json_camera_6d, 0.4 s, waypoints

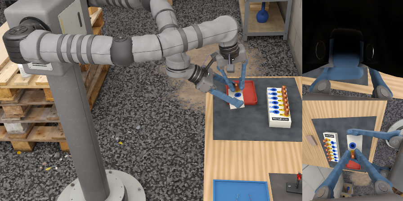R 311 -53 1318, 30 72 63, -95 24 17, 14. L 312 -21 1318, 88 41 25, -10 67 -74, 79. Camera 925, -9 -80 -59
{"right": {"position": [0.311, -0.053, 1.318], "rotation": [0.032, 0.653, -0.757, -0.955, 0.244, 0.170], "gripper": 0.014}, "left": {"position": [0.312, -0.021, 1.318], "rotation": [0.469, -0.624, -0.625, -0.096, 0.667, -0.739], "gripper": 0.079}}

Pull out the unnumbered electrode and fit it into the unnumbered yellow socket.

{"right": {"position": [0.308, -0.061, 1.311], "rotation": [0.032, 0.651, -0.759, -0.956, 0.241, 0.167], "gripper": 0.000}, "left": {"position": [0.311, -0.024, 1.314], "rotation": [0.463, -0.622, -0.632, -0.095, 0.674, -0.733], "gripper": 0.069}}
